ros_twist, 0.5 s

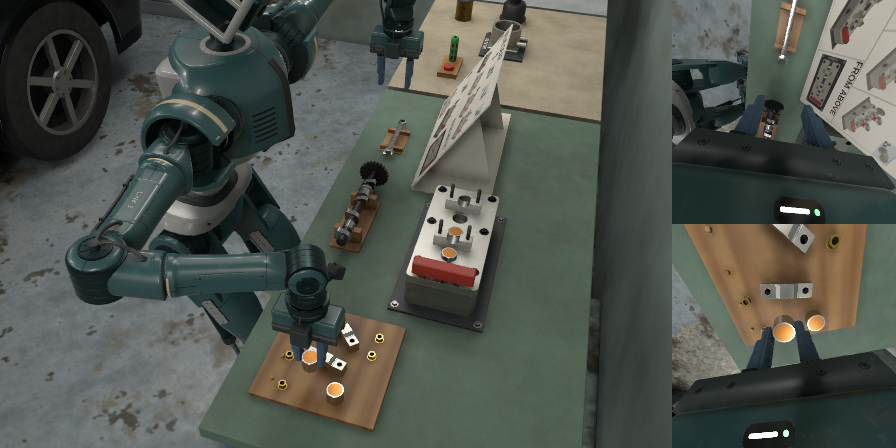R 357 -432 925, 0 0 -100, 100 0 0, 30. L 316 256 1080, 0 0 -100, 100 0 0, 52. Base. Camera 616 -1061 1823, -24 71 -66, 95 32 0

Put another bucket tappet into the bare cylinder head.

right_twist: {linear: {x: 0.095, y: 0.236, z: 0.110}, angular: {x: 0.00, y: 0.00, z: 0.00}}
right_gripper: {position: 0.018}
left_twist: {linear: {x: 0.000, y: 0.000, z: 0.000}, angular: {x: 0.00, y: 0.00, z: 0.00}}
left_gripper: {position: 0.052}
cmd_vel: {linear: {x: 0.000, y: 0.000}, angular: {z: 0.000}}
